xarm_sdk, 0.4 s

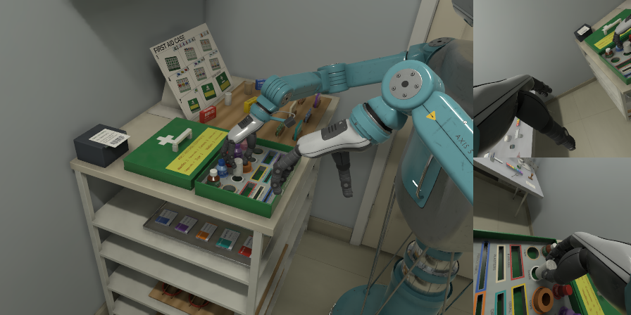R 597 -41 86, 0 1 -100, 88 47 0, 20, tips 14 33 125, 22 67 127, 3 69 126. L 441 321 293, 0 0 -100, -100 0 0, 96, tips 15 12 123, 21 -106 124, 4 -106 125. Base. Camera 526 837 680, 8 -83 -55, -99 -12 4
right.set_servo_cartesian([596.8, -40.7, 86.5, -179.9, -0.4, 118.2])
right.set_gripper_position(180)
right.move_thumb(14.3, 32.5, 124.9)
right.move_index(22.3, 67.2, 126.9)
right.move_middle(3.3, 68.5, 126.0)
left.set_servo_cartesian([440.9, 320.7, 293.0, 180.0, 0.0, -90.0])
left.set_gripper_position(850)
left.move_thumb(15.2, 12.0, 123.1)
left.move_index(21.2, -105.7, 124.2)
left.move_middle(4.1, -106.2, 125.3)
base.move(0.0, 0.0, 0.0)

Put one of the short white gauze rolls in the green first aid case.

right.set_servo_cartesian([596.4, -41.1, 80.1, -180.3, -0.4, 118.2])
right.set_gripper_position(48)
right.move_thumb(14.1, 43.0, 122.2)
right.move_index(22.2, 63.2, 125.8)
right.move_middle(4.2, 63.8, 124.8)
left.set_servo_cartesian([441.0, 320.8, 292.9, 180.0, 0.0, -90.0])
base.move(0.1, -0.1, 0.0)
